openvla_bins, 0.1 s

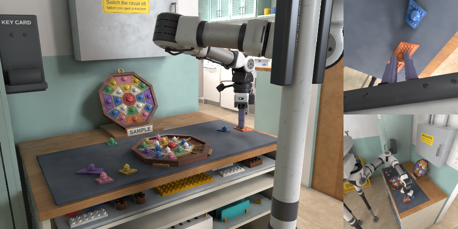R 263 34 1105, 3 97 24, 30 -24 92, 15. Base. Camera 365, -3 -97 -24

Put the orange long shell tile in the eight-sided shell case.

118 123 118 128 144 132 1 128 128 128
